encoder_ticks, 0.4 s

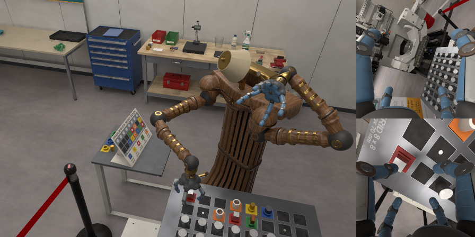R joints 4 91 -92 92 -89 88 -123, 591 181 1011, 0 0 -100, 86 51 0, 113, tips 0 -66 179, 65 0 178, 0 66 179, -66 0 179. L joints 98 112 2 131 -75 100 -39, 337 337 1656, 95 16 -28, 10 -97 -22, 195, tips 0 110 179, 110 0 179, 0 -110 179, -110 0 179. Torso joints 331. Base. Camera 1271 898 2346, -50 -62 -61, -80 60 3
2092,3081,998,3095,1031,3045,654,113,0,-66,179,65,0,178,0,66,179,-66,0,179,3161,3317,2070,3542,1193,3190,1607,195,0,110,179,110,0,179,0,-110,179,-110,0,179,331,0,0,2048

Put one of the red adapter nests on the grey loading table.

2096,3079,997,3091,1030,3043,646,113,0,-65,179,66,0,179,0,67,179,-66,0,179,3157,3323,2058,3543,1187,3184,1610,195,0,110,179,110,0,179,0,-110,179,-110,0,179,331,-65,67,1944
